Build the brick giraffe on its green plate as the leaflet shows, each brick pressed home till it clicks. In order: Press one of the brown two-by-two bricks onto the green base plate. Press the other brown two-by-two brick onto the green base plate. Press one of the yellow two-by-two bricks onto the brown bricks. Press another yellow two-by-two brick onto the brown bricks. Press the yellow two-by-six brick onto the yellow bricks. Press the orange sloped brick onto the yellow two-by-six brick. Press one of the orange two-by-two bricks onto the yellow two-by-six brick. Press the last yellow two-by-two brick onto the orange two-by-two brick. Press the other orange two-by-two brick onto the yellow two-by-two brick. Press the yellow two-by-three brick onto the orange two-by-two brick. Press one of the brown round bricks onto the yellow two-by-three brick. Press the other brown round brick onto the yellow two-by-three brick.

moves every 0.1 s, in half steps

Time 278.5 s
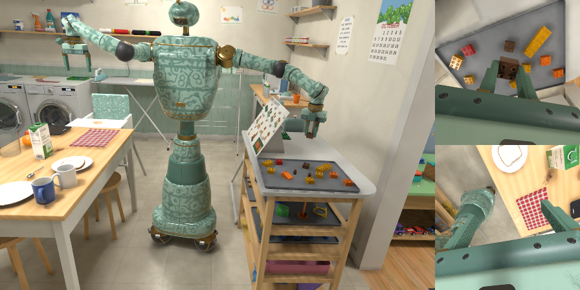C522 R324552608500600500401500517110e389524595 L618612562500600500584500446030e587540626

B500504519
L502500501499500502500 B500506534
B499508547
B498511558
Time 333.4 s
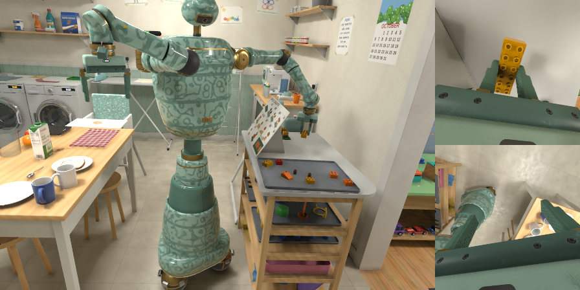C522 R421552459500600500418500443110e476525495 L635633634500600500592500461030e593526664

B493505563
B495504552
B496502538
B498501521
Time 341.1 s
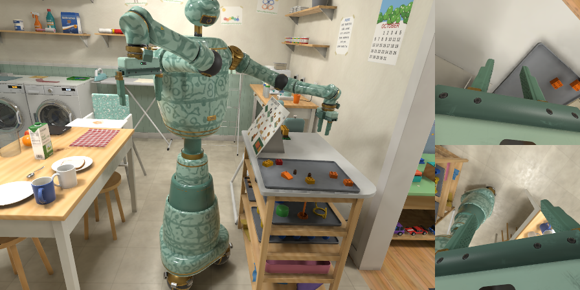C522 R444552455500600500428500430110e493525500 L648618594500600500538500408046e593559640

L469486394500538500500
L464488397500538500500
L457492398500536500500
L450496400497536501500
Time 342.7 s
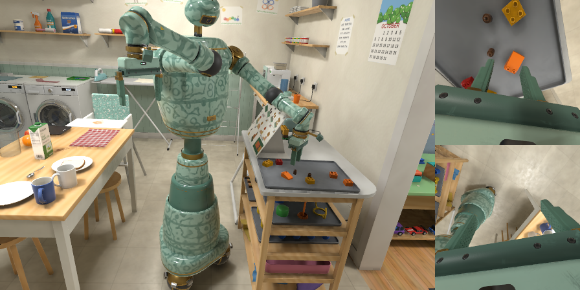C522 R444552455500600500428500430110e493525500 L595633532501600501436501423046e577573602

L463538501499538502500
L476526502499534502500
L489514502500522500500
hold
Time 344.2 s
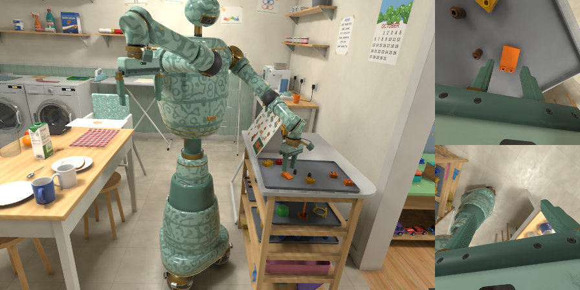C522 R444552455500600500428500430110e493525500 L588644532500600501418500442046e573576602

L496540500
L497532501
L497522501
hold
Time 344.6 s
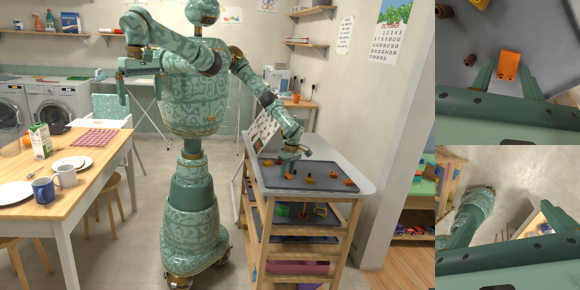C522 R444552455500600500428500430110e493525500 L588651532500600499418499443046e571578601

L500502500
hold
L500500500500500500460
L500500500500500500460
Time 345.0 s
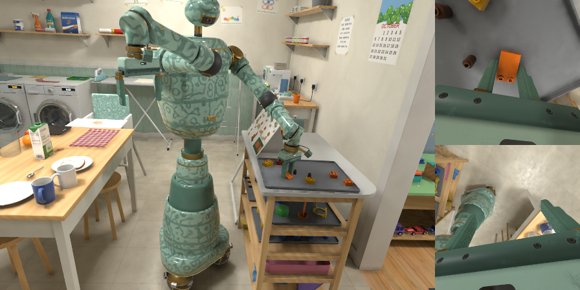C522 R444552455500600500428500430110e493525500 L588651532500600499418499443034e571578601

L500498500500500500465
hold
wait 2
L499480502
L502458501501498498500
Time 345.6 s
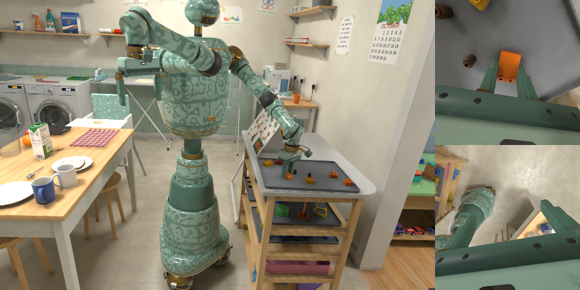C522 R444552455500600500428500430110e493525500 L588650532500600499418499443030e571578601

L513432500501488498500
L527418502502478501500
L548412507502468501500
L562414512500462500500
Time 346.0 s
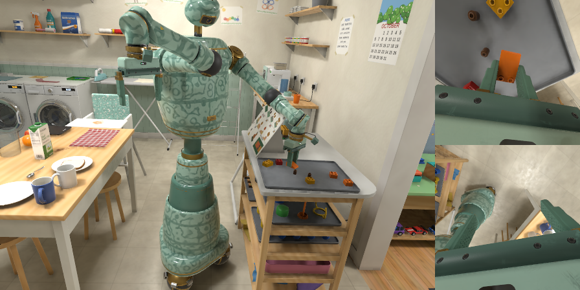C522 R444552455500600500428500430110e493525500 L593635532500600500426500432030e577573604

L571420522500460500500
L572424531500462500500
L571430539500462500500
L569436549500462500500
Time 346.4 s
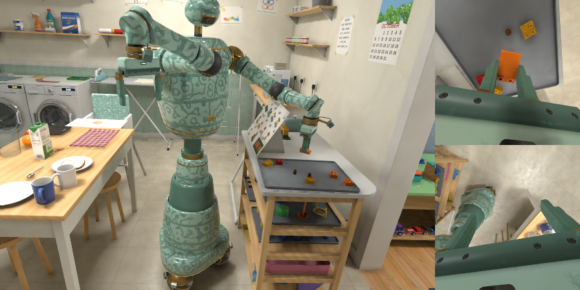C522 R444552455500600500428500430110e493525500 L606620537500600499445500416030e584566608

L567442561500460500500
L563450571500460500500
L557460581500462500500
L552468590500462500500
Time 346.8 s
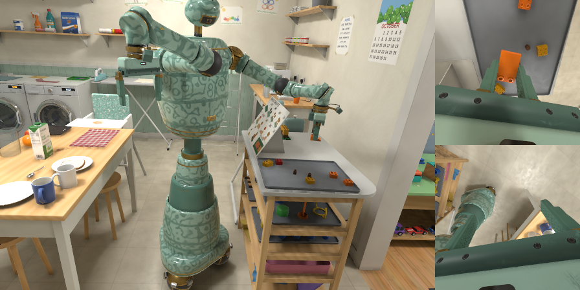C522 R444552455500600500428500430110e493525500 L621608552501600499474499403030e590560619

L543478597500462500500
L537486601500462500500
L529496605500462500500
L523502605500462500500
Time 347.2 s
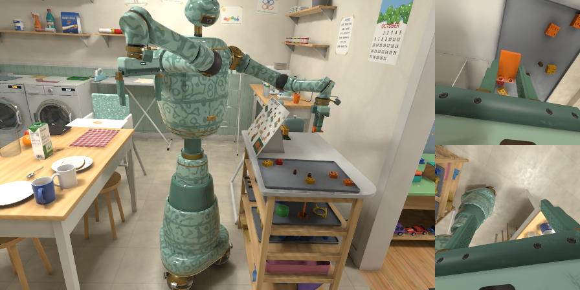C522 R444552455500600500428500430110e493524500 L630606573501600499502498400030e593558637

L516508606499460502500
L511512607501460503500
L507516607502462501500
L501518605500462500500
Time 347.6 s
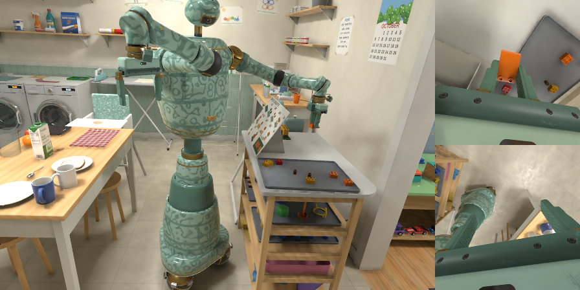C522 R444552455500600500428500430110e493524500 L633608595501600499530499405030e592555656

L497522606500462500500
L495522605500462500500
L493526604500462500500
L489526603499462502500
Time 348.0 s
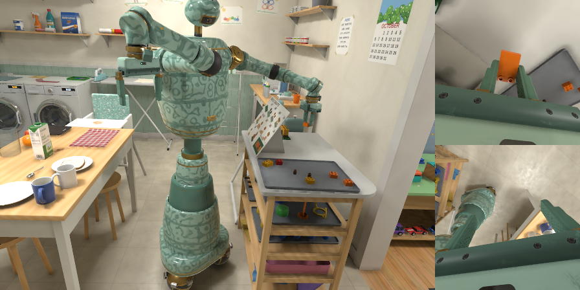C522 R444552455500600500428500430110e493524500 L632614616501600498555498417030e587547674

L487528602499462502500
L485528603500462500500
L483528603500462500500
L479528601500462500500
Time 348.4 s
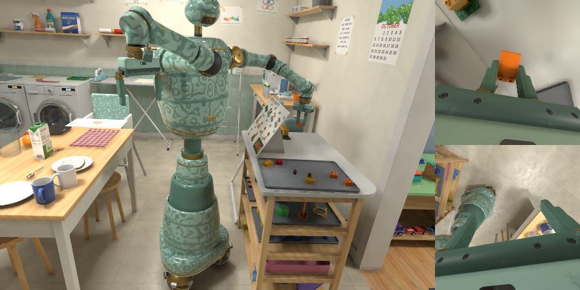C522 R444552455500600500428500430110e493524500 L630619635501600498574498433030e582534685

L480530599498462499500
L477530600498462499500
L475530600499462502500
L476528598499462502500
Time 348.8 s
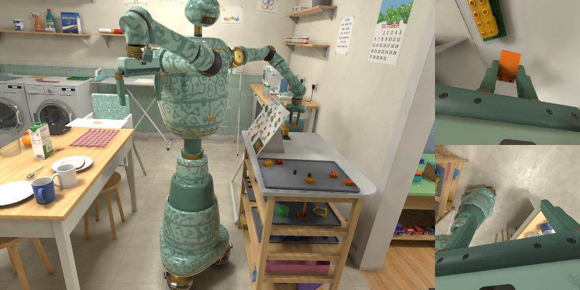C522 R444552455500600500428500430110e493525500 L625627659501600498591498459030e579522688

L476526592500462500500
L477526585500462500500
L480522570500462500500
L482518553500464500500
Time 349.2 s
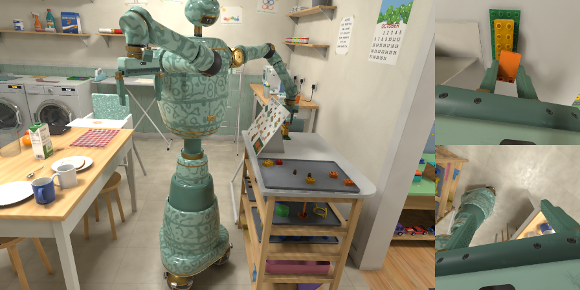C522 R444552455500600500428500430110e493525500 L621633676501600497599499486030e578519689

L489512534500472500500
L493508519501482503500
L497504507501490503500
L497502503500496500500
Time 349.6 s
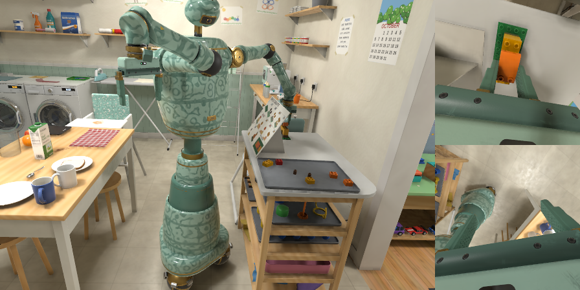C522 R444552455500600500428500430110e493525500 L619635681500600498600500500030e578520689

hold
hold
hold
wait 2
L499500497
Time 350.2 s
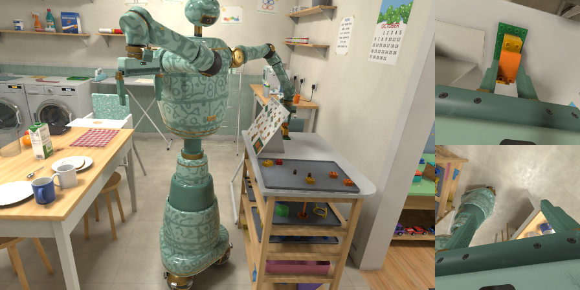C522 R444552455500600500428500430110e493525500 L619635681501600498600499501030e577520689

hold
hold
hold
L500506500
L500510500
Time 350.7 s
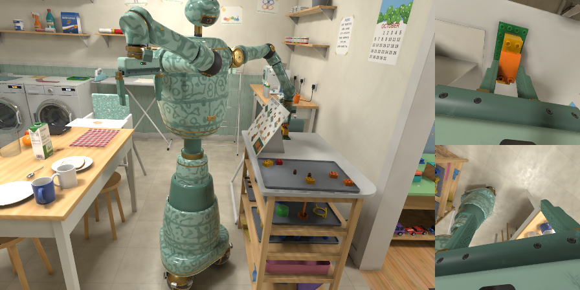C522 R444552455500600500428500430110e493525500 L619635681501600498600499501030e578520689

L500512500
L500510500
L500510500
L500510500
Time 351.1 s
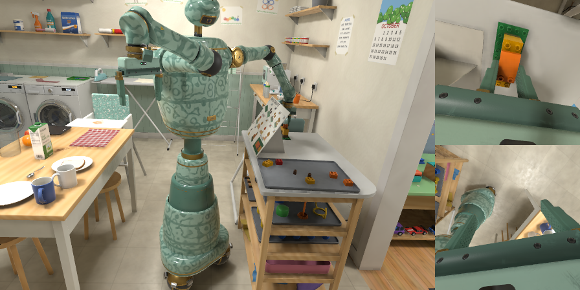C522 R444552455500600500428500430110e493525500 L619637681501600498600499501030e578522689

L500512500497500501500
L500514500
L500516500
L500518500500500500500
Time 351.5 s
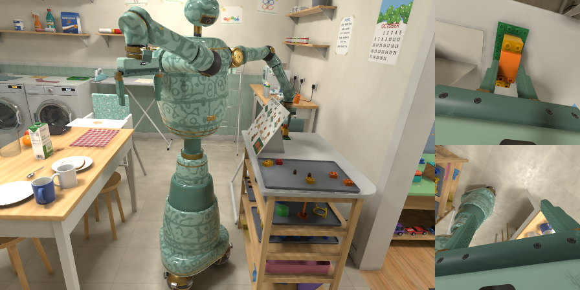C522 R444552455500600500428501430110e493525500 L619638681500600497600500501030e578523689

L500518500
L500518500
L500522500
hold
L500514500
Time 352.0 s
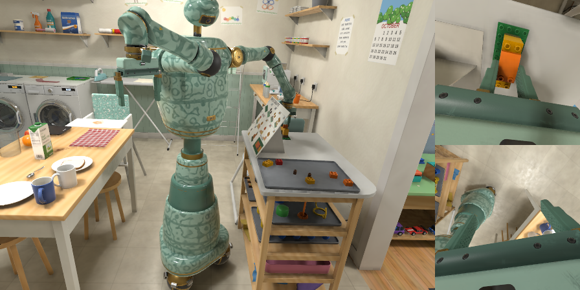C522 R443552455500600500428501430110e493525500 L619638681500600498600500501030e578524689

L498504499
L498502499
hold
hold
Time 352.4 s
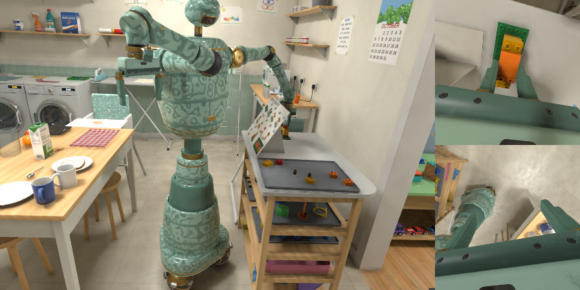C522 R444552455500600500428500430110e493525500 L619638681500600497600500501030e578523689

L500500500
L500500500500500500528
hold
hold
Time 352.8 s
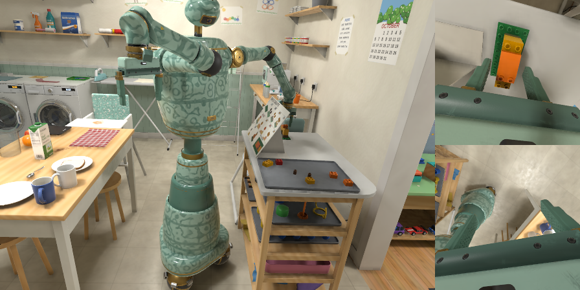C522 R444552455500600500428500430110e493525500 L619638681500600498600500501058e578523689

hold
L500494500
L500478500
L500462500
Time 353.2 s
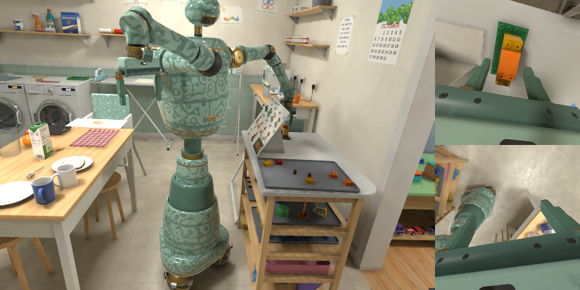C522 R444552455500600500428500430110e493525500 L619636681500600498600500501058e578522689

L500452500500508500500
L501454498500518500500
L512468490500528500500
L524484481499536502488
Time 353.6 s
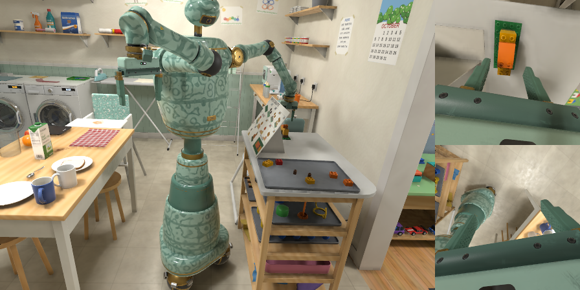C522 R444552455500600500428500430110e493525500 L621628680500600498599499486058e576515689

L532498478501538503500
L534502478502538501500
L534504477501538498500
L533504476500538500500
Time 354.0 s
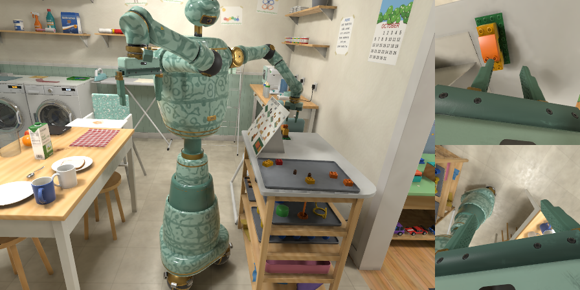C522 R444552455500600500428500430110e493525500 L628628675499600498591500459046e578521689

L531506475500538500500
L533508476500538500500
L533508476501538498500
L532508478501538498500
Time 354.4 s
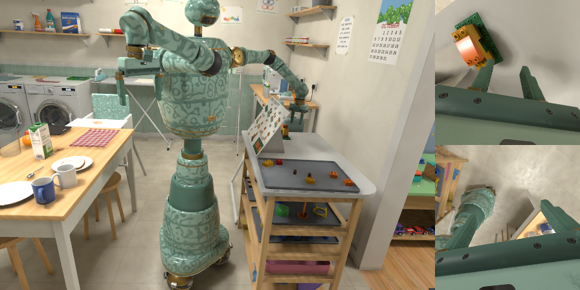C522 R444552455500600500428500430110e493525500 L634629670499600499579500438046e580529687

L532510478503538499500
L532510478502538501500
L533512476500538500500
L532512478501538498500
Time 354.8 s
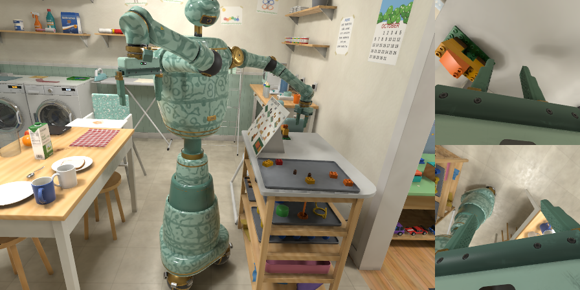C522 R444552455500600500428500430110e493525500 L641632665499600499556500417046e582538684

L527516480501538498500
L523514483501536498500
L512510490500524500500
hold
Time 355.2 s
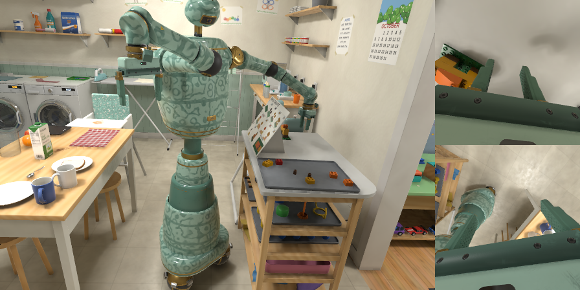C522 R444552455500600500428500430110e493525500 L645634662499600500537500407046e584545679

hold
hold
hold
hold
B501500500
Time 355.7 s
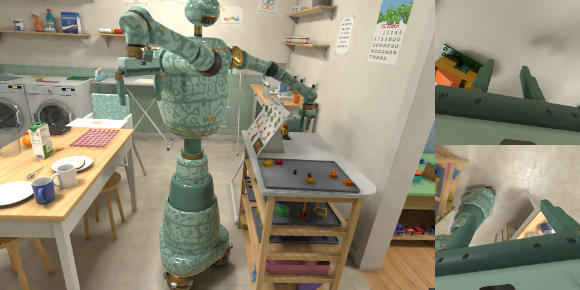C522 R444552455500600500428500430110e493525500 L645634661500600500537500407046e584545679

B503498497
B507496492
B511493487
B515491483
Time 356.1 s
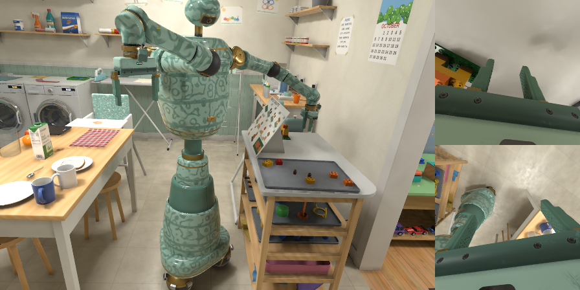C522 R441552453500600500427500432110e492525496 L648634653500600500535500406046e586545674

B518489480
B521487476
B524485473
B526484470
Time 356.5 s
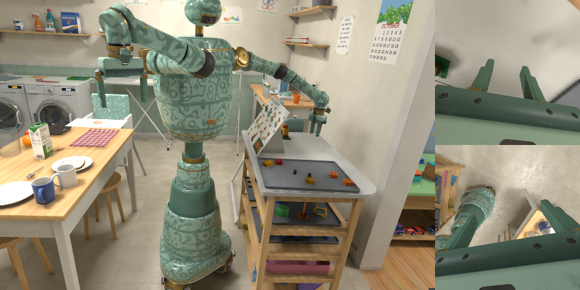C522 R434552446500600500423500437110e487525485 L653634634500600500529500404046e593545657

B528482467
B530481465
B532480464
B532480464
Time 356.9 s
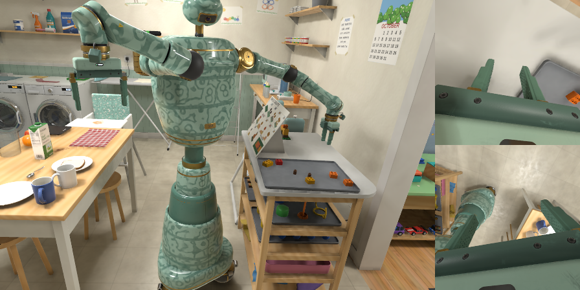C522 R420552435500600500416500446110e478525470 L658634597500600500518500402046e600545630

B532480464
B531481464
B530481465
B529481466
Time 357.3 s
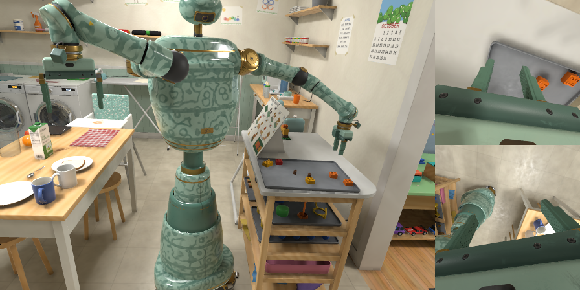C522 R407552426500600500411500455110e468525455 L660634563500600500508500400046e606545602

B528483469
B525485471
B523486474
B520488477
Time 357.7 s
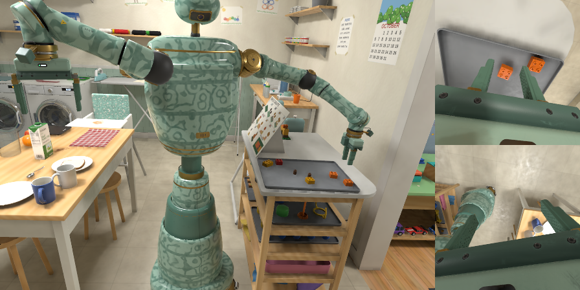C522 R396552420500600500408500461110e458525444 L659634538500600500500500400046e608545578

B516490481
B512492486
B509494490
B506497494
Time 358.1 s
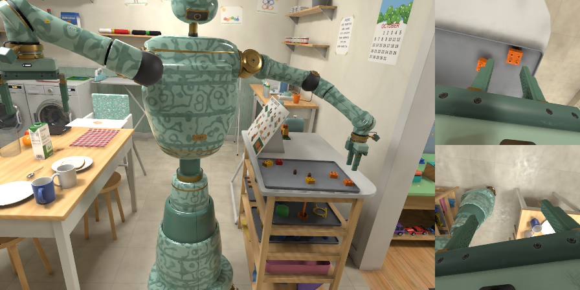C522 R389552417500600500406500466110e452525438 L657634523500600500496500400046e608545565

hold
L501500503
hold
hold
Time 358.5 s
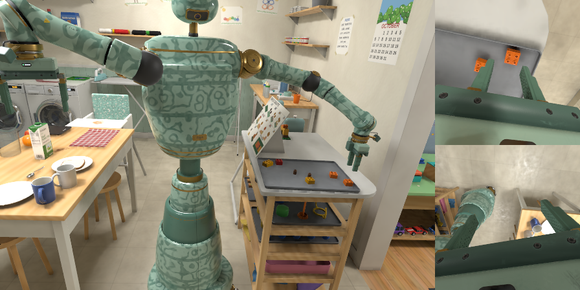C522 R389552417500600500406500466110e452525437 L657634523500600500496500400046e608545564

hold
hold
hold
hold
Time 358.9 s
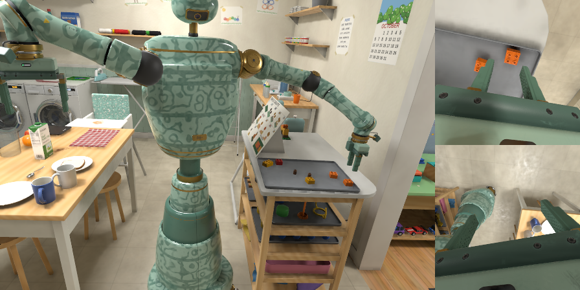C522 R389552417500600500406500466110e452525438 L657634523500600500496500400046e608545564

hold
hold
L497516497
L495534492
L492550488
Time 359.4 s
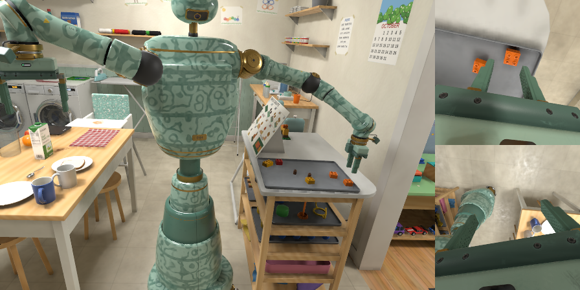C522 R389552417500600500406500466110e452525438 L657637522500600500496500400046e608548563

L492556486
L495556490501502498500
L498552495
L498540499
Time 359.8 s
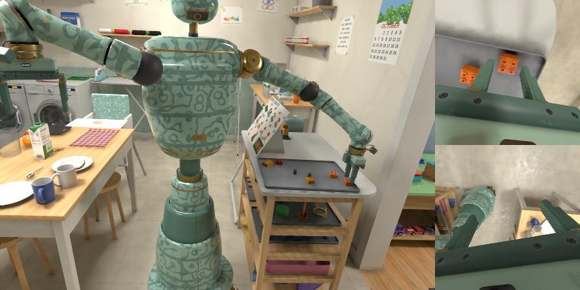C522 R389552417500600500406500466110e452525438 L656649520500600500495500400046e606557557

L499526502
L499512502
hold
hold
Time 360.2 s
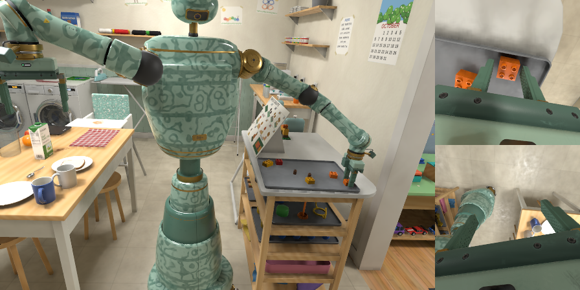C522 R389552417500600500406500466110e452525438 L656653520500600500495500400046e605560555

L500500500500500500460
L500500500500500500460
L500498500500500500460
hold
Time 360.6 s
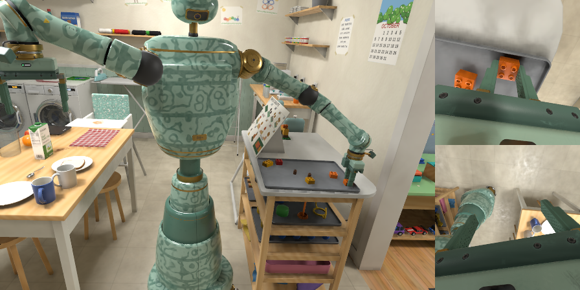C522 R389552417500600500406500466110e452525438 L656653519500600500495500400030e605560555

hold
hold
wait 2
L500478500
L501456503500498500500
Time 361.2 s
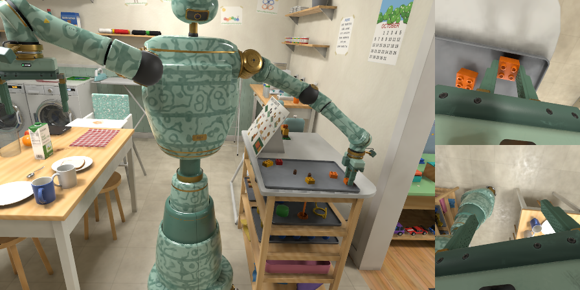C522 R389552417500600500406500466110e452525438 L656650520501600500495500400030e605559556

L503434520500488500500
L505426543500476500500
L508430569500466500500
L508442586499462502500
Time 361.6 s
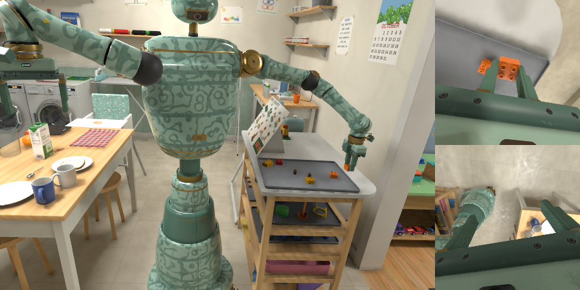C522 R389552417500600500406500466110e452525438 L657638528501600501510501400030e608545566

L505450583497460501500
L500454568497460501500
L496462550500458500500
L496470535500462500500
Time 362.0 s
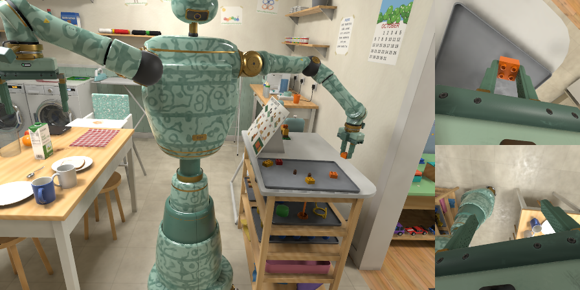C522 R389552417500600500406500466110e452525438 L657629542501600500538499407030e608529573

L497484518500476500500
L500494506
hold
hold
B500500501
